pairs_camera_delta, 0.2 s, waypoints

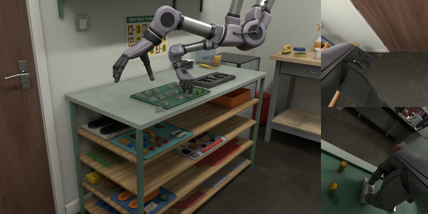R 152 -88 1681, -1 94 35, 58 29 -76, 7, tips 14 30 124, 22 62 126, 5 44 67, -11 41 59, -27 37 54. L -88 -101 998, -1 94 35, 100 -1 5, 96, tips 15 12 123, 26 -105 124, 5 -106 125, -16 -106 122, -40 -102 103. Base. Camera 1389, 1 -94 -35

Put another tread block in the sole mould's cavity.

R: position x=+0 y=-37 z=-14 rotation rx=+0.4 ry=+0.1 rz=-0.2 grip=-7 thumb thumb_x=+2 thumb_y=+10 thumb_z=-3 index index_x=-1 index_y=-9 index_z=-4 middle middle_x=+0 middle_y=+1 middle_z=-5 ring ring_x=+0 ring_y=+1 ring_z=-3 little little_x=+0 little_y=+1 little_z=-2 | base forward=+0 left=+0 turn_left=+0.0
